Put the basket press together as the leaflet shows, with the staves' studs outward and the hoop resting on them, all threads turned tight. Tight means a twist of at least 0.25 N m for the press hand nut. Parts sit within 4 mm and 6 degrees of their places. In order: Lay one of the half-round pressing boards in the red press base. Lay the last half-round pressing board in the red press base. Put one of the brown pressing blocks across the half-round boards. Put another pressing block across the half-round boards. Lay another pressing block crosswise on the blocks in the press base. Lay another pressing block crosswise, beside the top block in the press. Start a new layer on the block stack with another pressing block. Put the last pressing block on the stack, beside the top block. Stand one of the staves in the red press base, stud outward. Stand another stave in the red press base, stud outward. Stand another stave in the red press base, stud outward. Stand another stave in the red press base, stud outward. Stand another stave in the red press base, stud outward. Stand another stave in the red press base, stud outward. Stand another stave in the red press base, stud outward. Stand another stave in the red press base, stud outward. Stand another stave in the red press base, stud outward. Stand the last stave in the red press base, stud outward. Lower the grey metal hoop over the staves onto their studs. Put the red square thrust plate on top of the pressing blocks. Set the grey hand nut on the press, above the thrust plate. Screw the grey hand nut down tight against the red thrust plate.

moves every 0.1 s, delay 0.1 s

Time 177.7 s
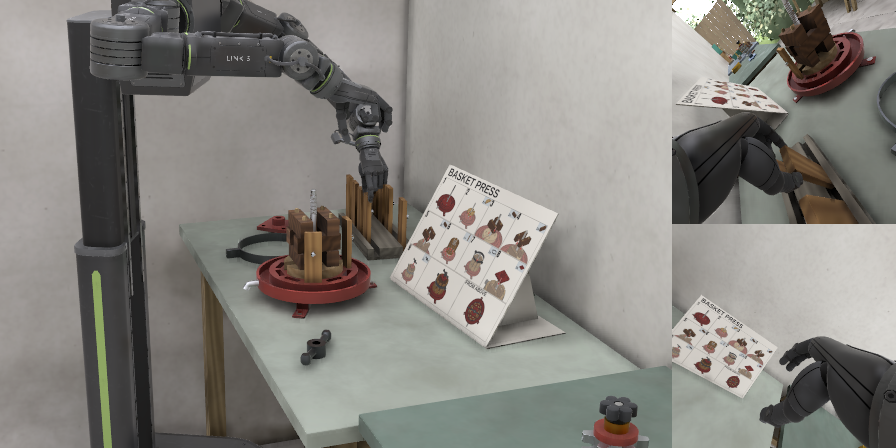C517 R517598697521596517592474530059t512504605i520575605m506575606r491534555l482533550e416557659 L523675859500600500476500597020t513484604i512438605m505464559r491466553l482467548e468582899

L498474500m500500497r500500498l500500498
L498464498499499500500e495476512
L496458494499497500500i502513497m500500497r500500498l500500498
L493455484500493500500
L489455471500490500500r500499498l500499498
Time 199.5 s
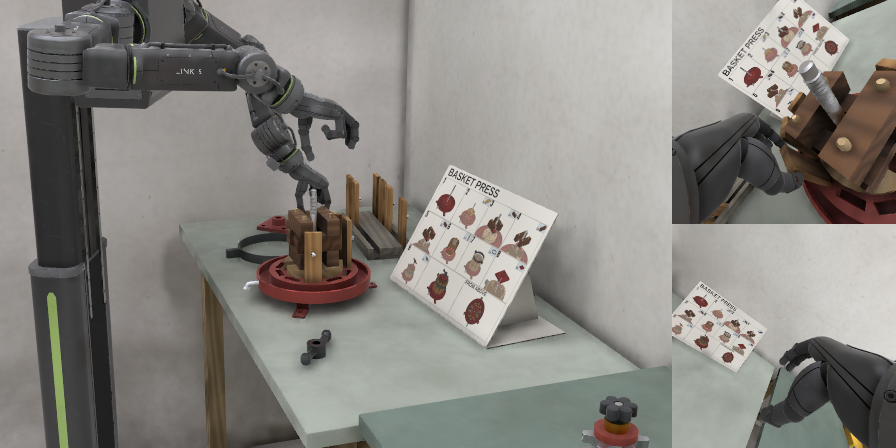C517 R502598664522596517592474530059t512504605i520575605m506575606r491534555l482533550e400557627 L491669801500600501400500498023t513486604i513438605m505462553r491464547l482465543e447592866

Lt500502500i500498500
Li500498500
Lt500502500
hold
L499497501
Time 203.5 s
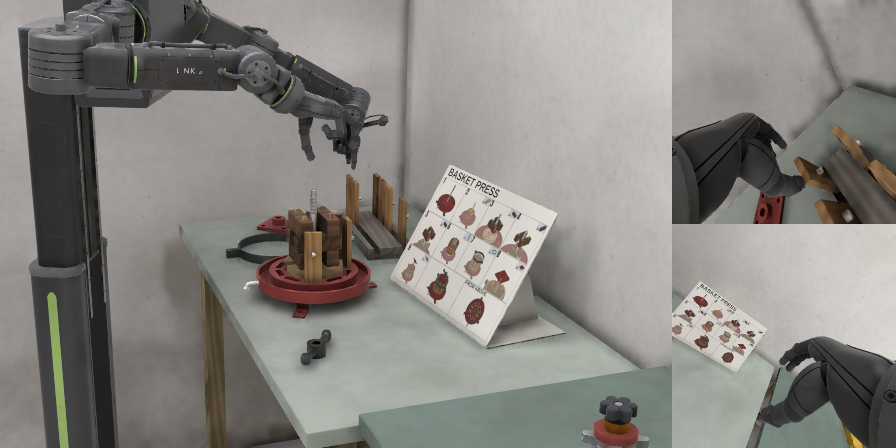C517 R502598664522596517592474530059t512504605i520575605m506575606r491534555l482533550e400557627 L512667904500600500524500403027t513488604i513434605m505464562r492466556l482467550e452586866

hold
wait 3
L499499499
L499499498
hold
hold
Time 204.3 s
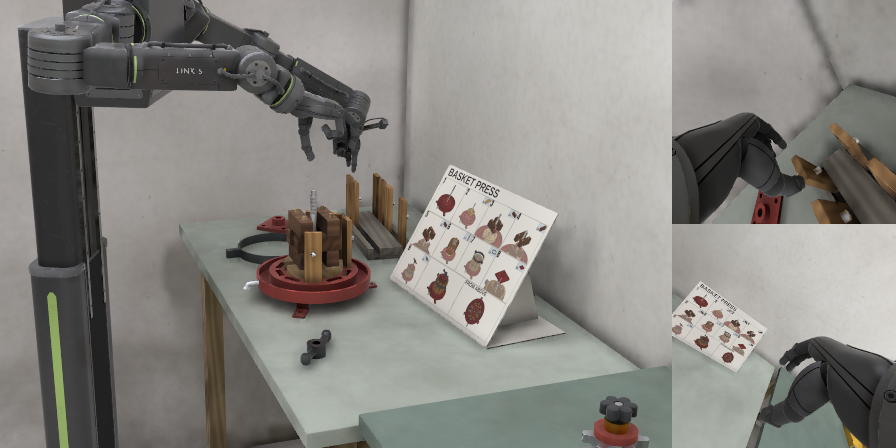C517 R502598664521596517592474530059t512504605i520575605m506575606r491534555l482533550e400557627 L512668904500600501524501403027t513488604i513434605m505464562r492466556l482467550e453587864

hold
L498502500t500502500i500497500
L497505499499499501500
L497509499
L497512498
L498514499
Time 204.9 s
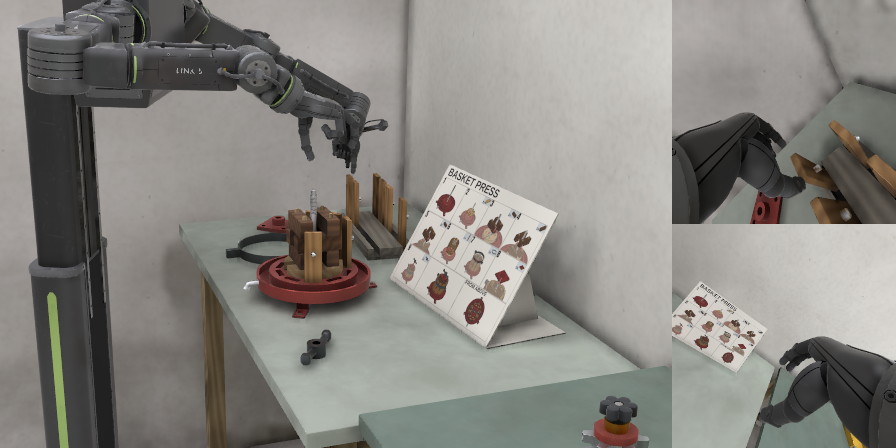C517 R502598664522596517592474530059t512504605i520575605m506575606r491534555l482533550e400557627 L512669904500600500524500403030t513490604i513431605m505464562r492466556l482467550e453588863

L498515499
L499513500
L498510500
hold
hold
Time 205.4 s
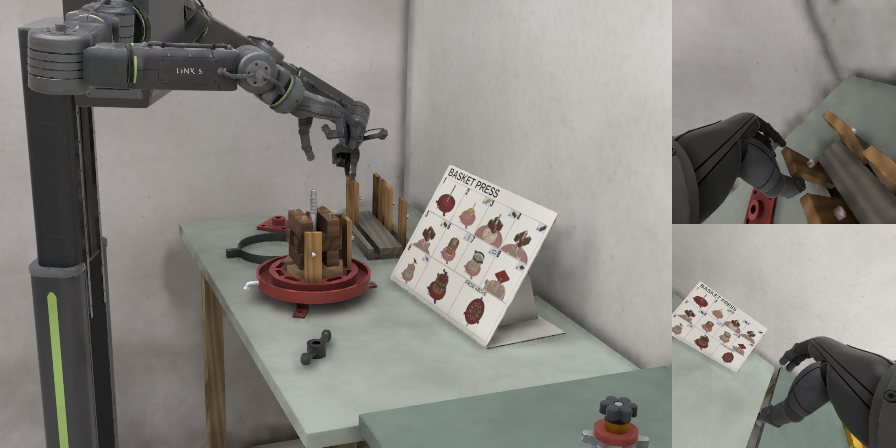C517 R502598664521596517592474530059t512504605i520575605m506575606r491534555l482533550e400557627 L511675904499600500525500403030t513490604i513431605m505464562r492466556l482467550e456592859

hold
hold
L499500500
hold
hold
L499500500
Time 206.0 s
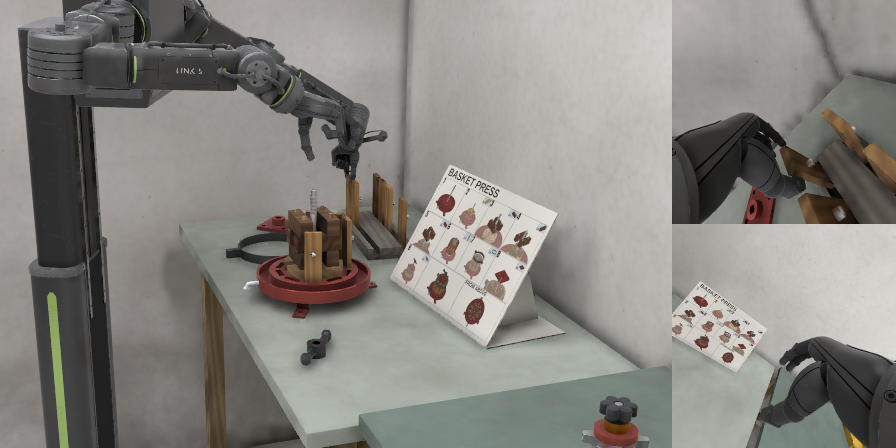C517 R502598664522596517592474530059t512504605i520575605m506575606r491534555l482533550e400557627 L511676903499600500524500403030t513490604i513431605m505464562r492466556l482467550e456592858

hold
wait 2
Lt500497500i500503500
Lt500494500i500505500
Li500505500
Lt499496500i500505500
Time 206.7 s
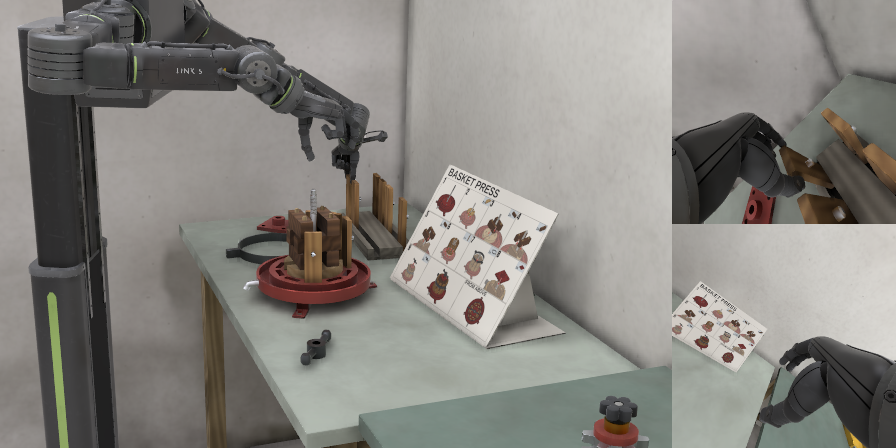C517 R502598664522596517592474530059t512504605i520575605m506575606r491534555l482533550e400557627 L511676904499600500524500403026t513487605i513434605m505464562r492466556l482467550e456592858

Lt499496500i500505500
Lt500499500i500501500
Lt501494499i501505499m500500499r500500499l500500499
Lt501490498i501510498m500500497r500500497l501500498
L499498500t501488498i501511498
L499493500t501488498i501512498m500500497r500500497l501500498
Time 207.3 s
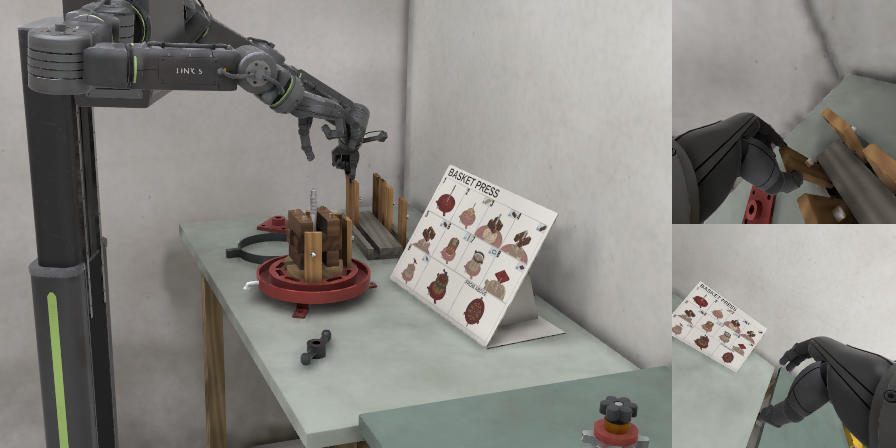C517 R502598664522596517592474530059t512504605i520575605m506575606r491534555l482533550e400557627 L511676904499600500524500403021t513484604i513438605m505464560r492466554l482467549e456592858

L499485500t501488498m500500497l501500498
L499473500r500500498e491480521
L498461499m500500497r500500498l500500498e487473527
L498449499e484467529
L498439499500501500500m500500498r500500498l500500498e481465529
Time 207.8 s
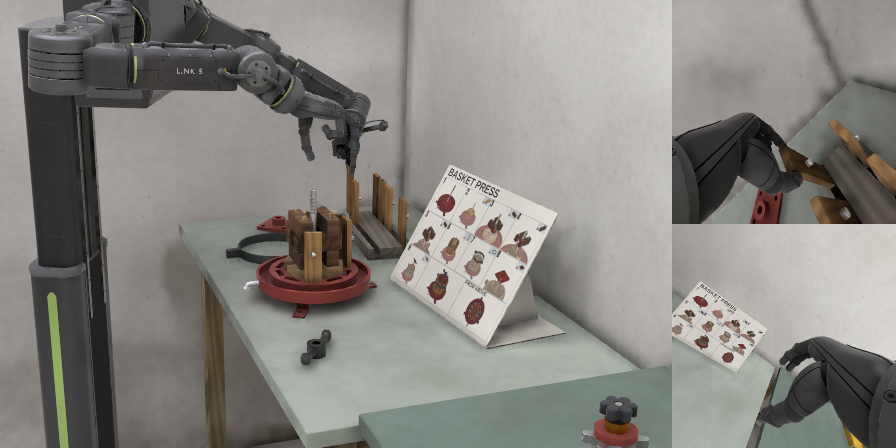C517 R502598664521596517592474530059t512504605i520575605m506575606r491534555l482533550e400557627 L512667903500600500524500403020t513484604i512438605m506464556r492466551l483467546e453587864

L499433496500506500500e477462529
L499431491500513500500m500499498r500499498l500499499e474462528
L499436483500519500500e476461524
L499442476500523501500e478462519
L498451469500524501500e480465515
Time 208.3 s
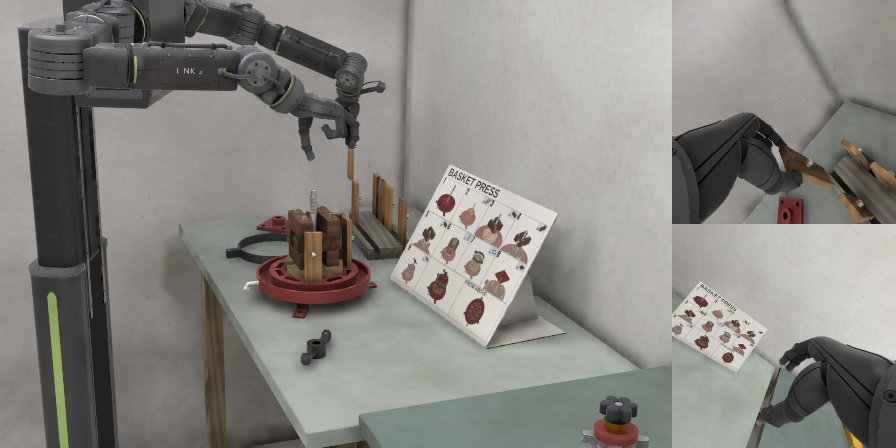C517 R502598664521596517592474530059t512504605i520575605m506575606r491534555l482533550e400557627 L512641900500600501510501401021t513484604i512438605m506463553r492466548l482467544e443572876

L497459465500524501500e482471512
L497466462499524500500r500499499l500499499e483477510
L497471461499525500500
L497474461499525500500
L496477461500525501500
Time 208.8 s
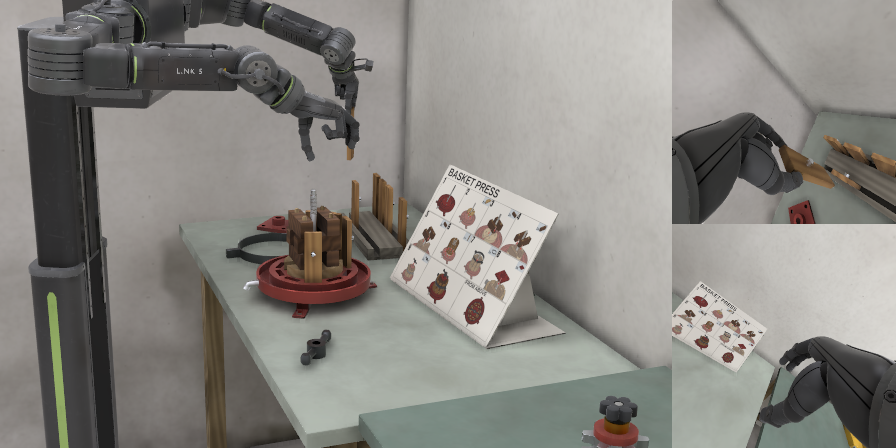C517 R502598664521596517592474530059t512504605i520575605m506575606r491534555l482533550e400557627 L511625886500600501476501403021t513484604i512438605m506463553r492465547l482466543e435560881

L495479461500525501500
L495481460500525500500
L495482460499525500500
L494484460499525500500
L494485461499524501500
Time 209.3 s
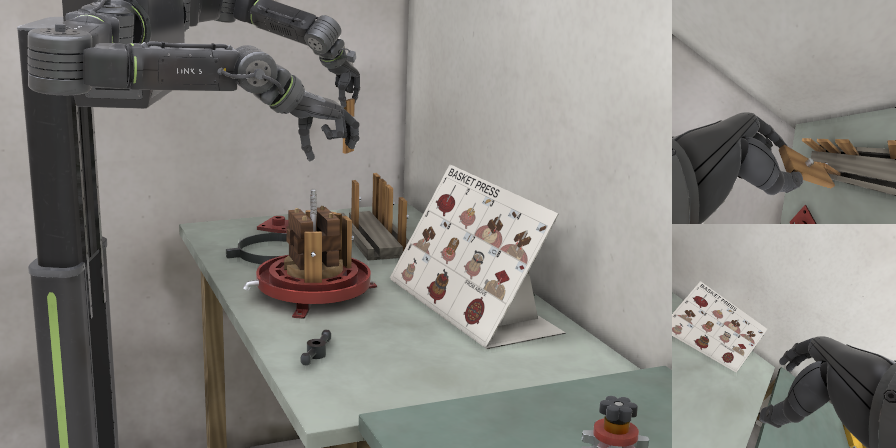C517 R502598664521596517592474530059t512504605i520575605m506575606r491534555l482533550e400557627 L510617869500600501443501418021t513484604i512438605m506463553r492465547l482466543e430558883

L494487462500524500500
L493488462500524500500
L492489462500525500500
L492489461499525500500
L492490461499525500500
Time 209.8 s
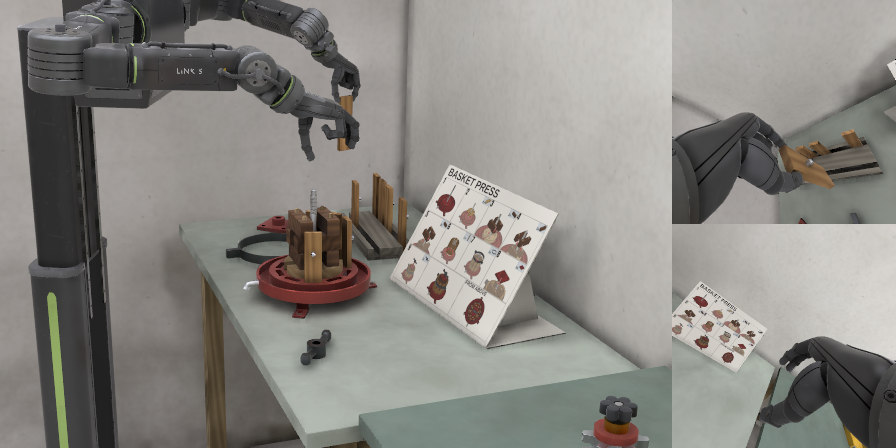C517 R502598664521596517592474530059t512504605i520575605m506575606r491534555l482533550e400557627 L508612853500600502419501442021t513484604i512438605m506463553r492465547l482466543e427558883

L491491461499524500500
L491492463500523500500
L493495474500516500500
L496497486
L498499495499503501500
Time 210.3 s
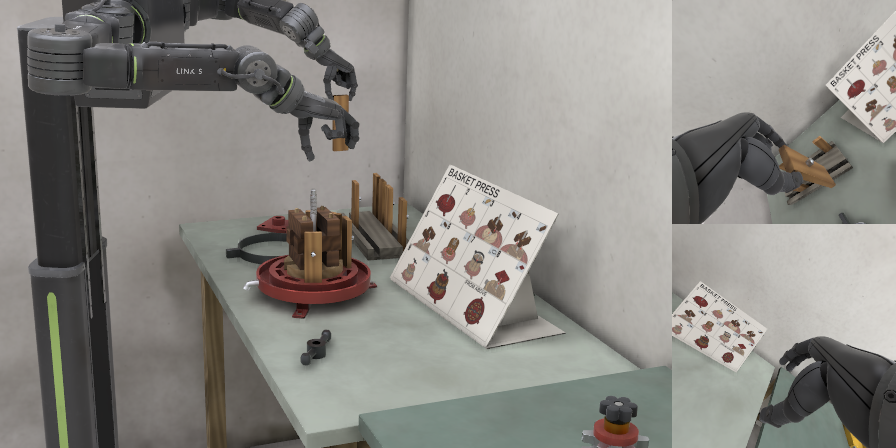C517 R502598664521596517592474530059t512504605i520575605m506575606r491534555l482533550e400557627 L505609839500600502405501469021t513484604i512438605m506463553r492465547l482466543e427557883

hold
hold
hold
L496497488500508500500
L492495475500516500500
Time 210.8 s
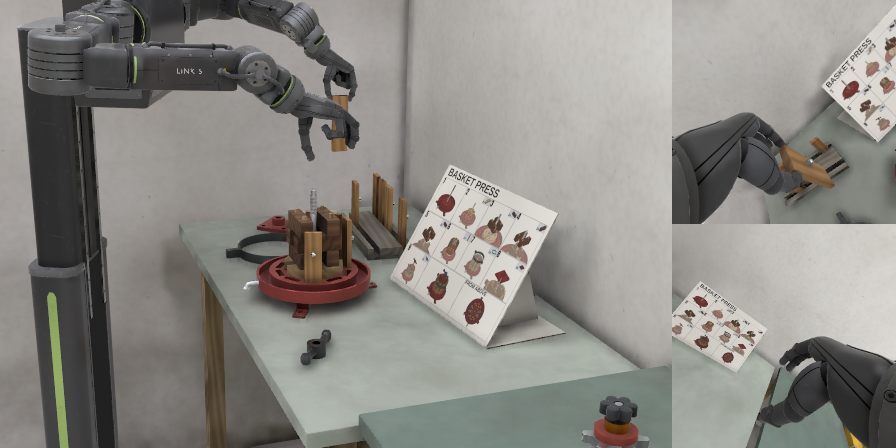C517 R502598664521596517592474530059t512504605i520575605m506575606r491534555l482533550e400557627 L505609838499600501404500471021t513484604i512438605m506463553r492465547l482466543e427557883

L489494463500522500500
L488494459500524500500
L488495458500524500500
L487496457499525500500
L486497456499525500500e517497495
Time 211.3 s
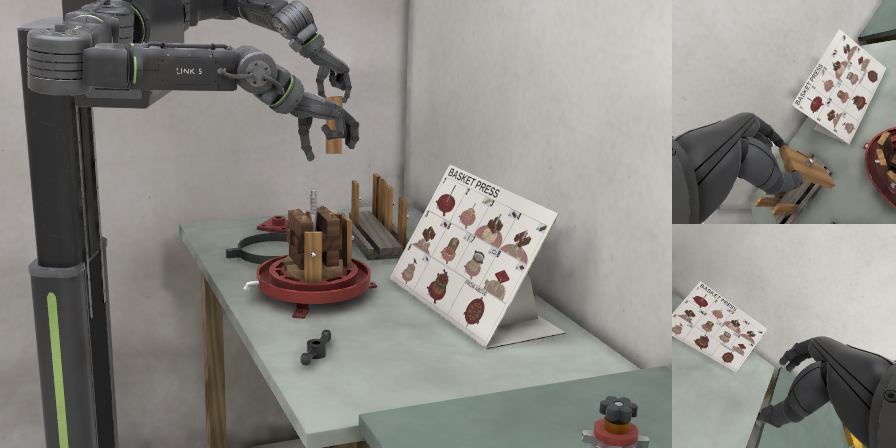C517 R502598664522596517592474530059t512504605i520575605m506575606r491534555l482533550e400557627 L501607823500600501400500501021t513484604i512438605m506463553r492465547l482466543e430557883

L485497454499525500500e521497494
L484498452500524500500e525496492
L482500450500524500500
L480501447500524500500
L479503444499524500500
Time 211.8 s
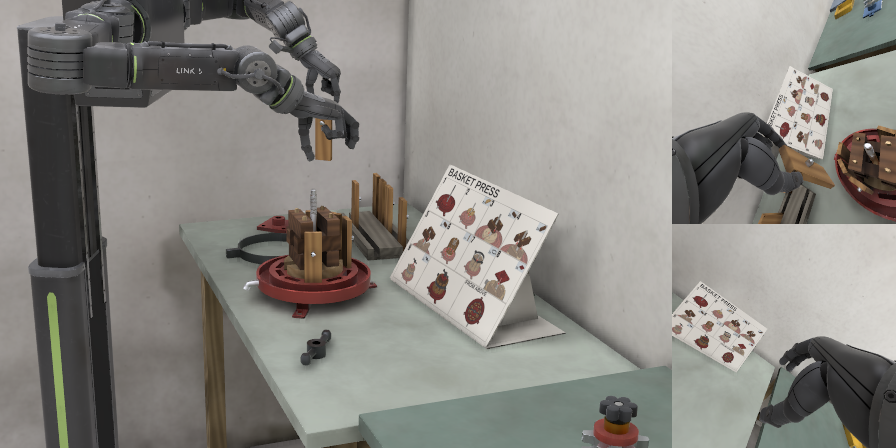C517 R502598664521596517592474530059t512504605i520575605m506575606r491534555l482533550e400556627 L496607803500600502407499535021t513484604i512438605m506463553r492465547l482466543e439557880

L476506440499520500500
L474509438499515500500e552504465
L473514437
L472518438500504500500
L471525441e554521442
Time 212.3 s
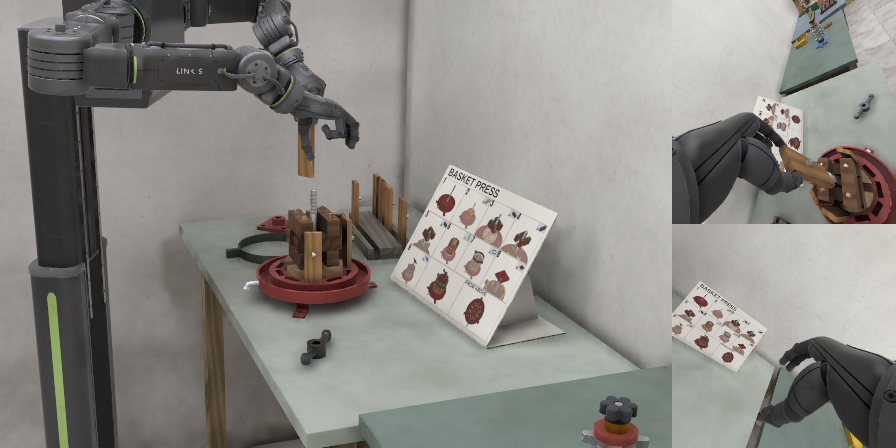C517 R502598664522596517592474530059t512504605i520575605m506575606r491534555l482533550e400557627 L486611778500600501417499556021t513484604i512438605m506463553r492465547l482466543e458558869

L471532445e549517437
L474543454499500500500e539516439
L479552465e527521448
L486560480e512531466
L493565493e500538483
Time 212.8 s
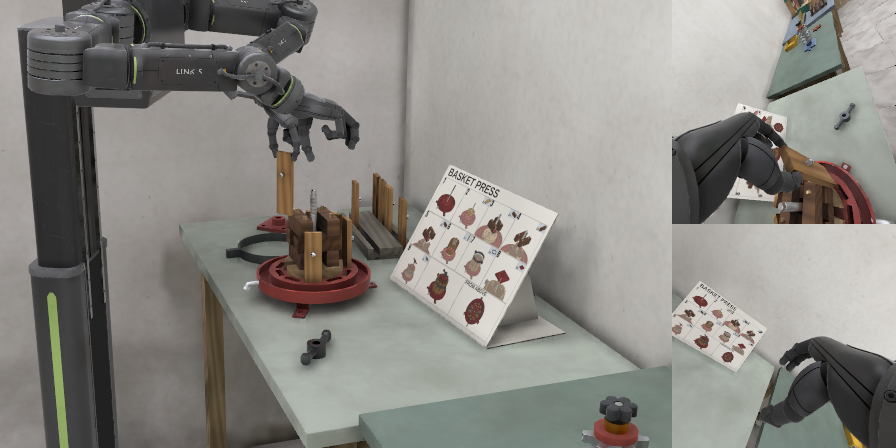C517 R502599664521596517592474530059t512504605i520575605m506575606r491534555l482533550e400557627 L477627758500600502417499556021t513484604i512438605m506463553r492465547l482466543e477566844

L501567506
L507566515
L511560521
L512551523
L509535518
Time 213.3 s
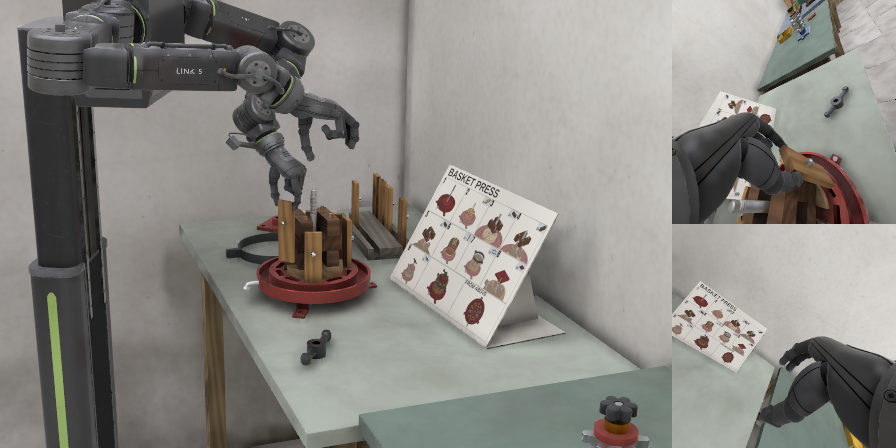C517 R502598664522596517592474530059t512504605i520575605m506575606r491534555l482533550e400557627 L478653760500600501418499557021t513484604i512438605m506463553r492465547l482466543e475580842

L505519511
L501510505
L499507502
hold
L499502501
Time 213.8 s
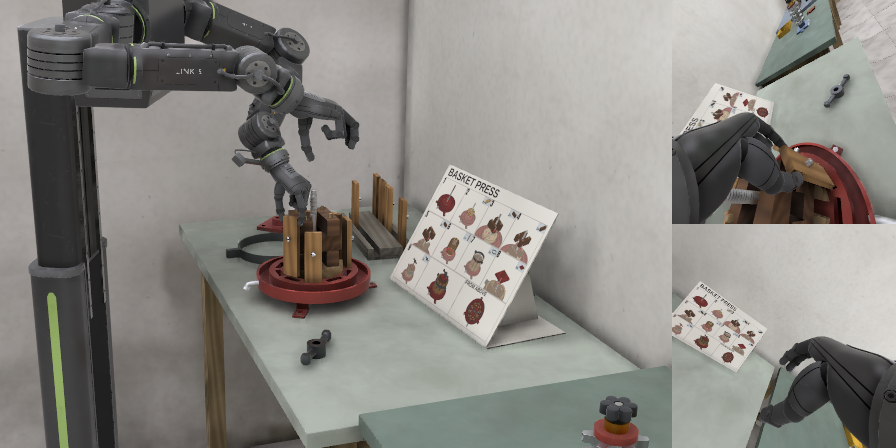C517 R502599664522596517592474530059t512504605i520575605m506575606r491534555l482533550e400557627 L480662764500600501418499557021t513484604i512438605m506463553r492465547l482466543e471585845

hold
hold
hold
hold
L500499502
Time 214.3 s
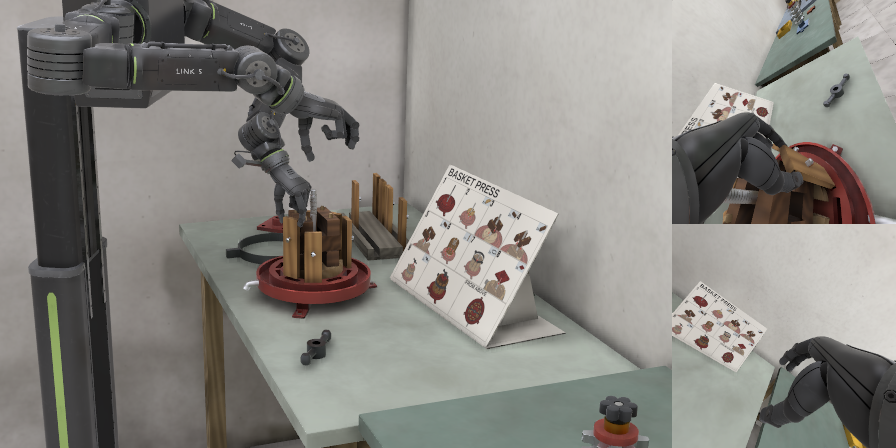C517 R502598664522596517592474530059t512504605i520575605m506575606r491534555l482533550e400557627 L480662764500600501418499557021t513484604i512438605m506463553r492465547l482466543e471585844

hold
hold
L499500502
hold
hold
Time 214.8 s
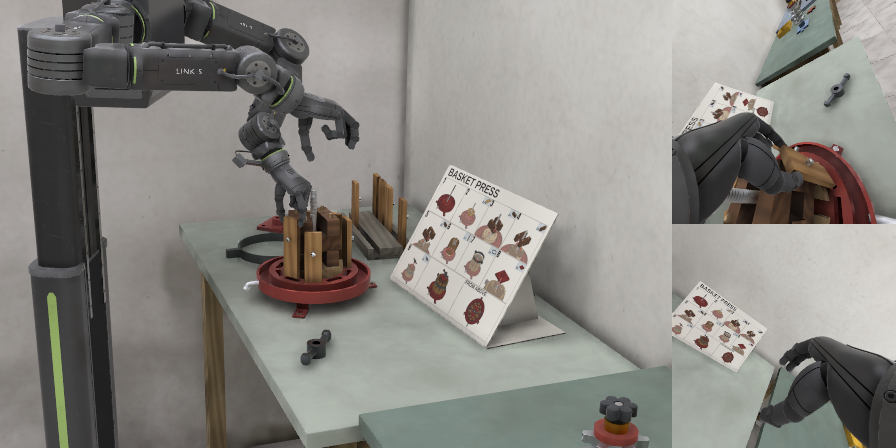C517 R502598664522596517592474530059t512504605i520575605m506575606r491534555l482533550e400557627 L480662764500600501418499557021t513484604i512438605m506463553r492465547l482466543e471585845

hold
L499500502
L499502503499501500500
L499504504498502500500
L499505503
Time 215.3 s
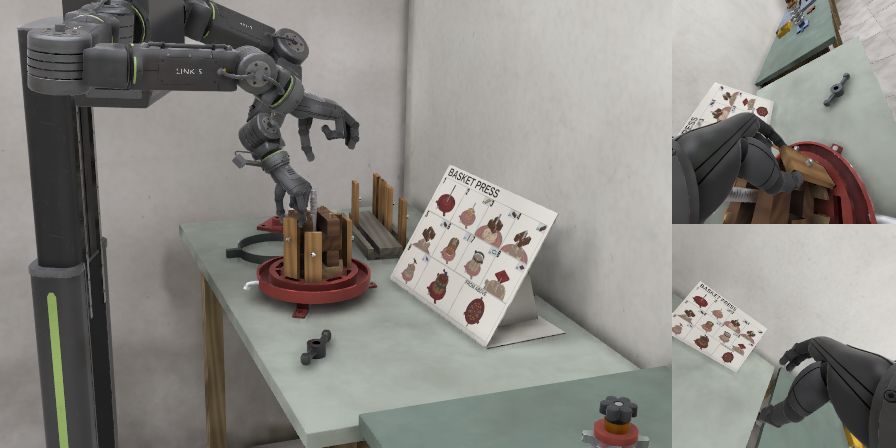C517 R502599664522596517592474530059t512504605i520575605m506575606r491534555l482533550e400557627 L480662764500600501418500557021t513484604i512438605m506463553r492465547l482466543e471585845

L499505503
L499506501
L499506501
L499506501
L499506501
